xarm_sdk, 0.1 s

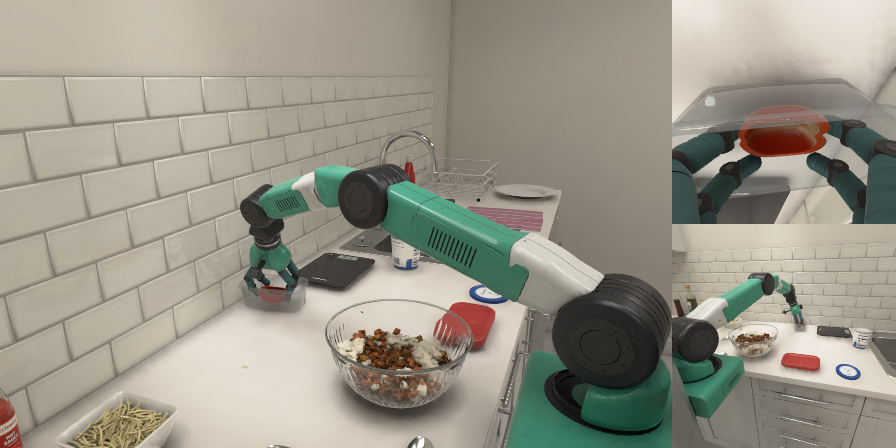R 753 -238 40, 17 -33 -93, 97 22 10, 61, tips 18 -39 147, 18 38 147, -18 28 146, -18 -29 146. Camera 113 645 518, 45 -85 -28, -89 -46 -2
arm.set_servo_cartesian([752.6, -237.7, 39.7, 173.8, 21.1, 100.5])
arm.set_gripper_position(411)
arm.move_thumb(18.4, -38.8, 146.6)
arm.move_index(18.4, 38.2, 146.7)
arm.move_middle(-18.4, 28.1, 145.6)
arm.move_ring(-18.4, -29.1, 145.7)

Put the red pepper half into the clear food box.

arm.set_servo_cartesian([752.6, -237.6, 36.7, 173.3, 20.8, 100.4])
arm.set_gripper_position(312)
arm.move_thumb(18.4, -34.7, 146.1)
arm.move_index(18.4, 31.3, 146.0)
arm.move_middle(-18.4, 28.0, 145.6)
arm.move_ring(-18.4, -29.3, 145.9)
